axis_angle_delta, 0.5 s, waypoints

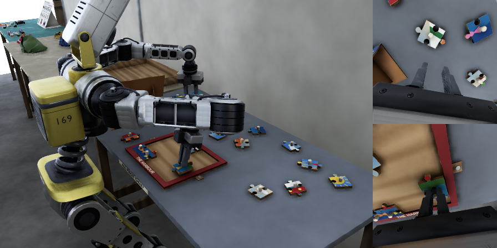R 264 -184 844, -25 2 -97, -7 -100 0, 10. L 562 221 879, 3 2 -100, 63 -78 0, 34. Base. Camera -244 -1065 1486, 46 77 -44, 85 -53 -4

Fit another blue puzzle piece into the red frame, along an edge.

right position: 0.0 0.0 0.0; rotation: -0.19 0.98 -0.09 0.1; gripper: 0.0
left position: 3.3 5.7 -2.5; rotation: -0.17 0.22 -0.96 6.8
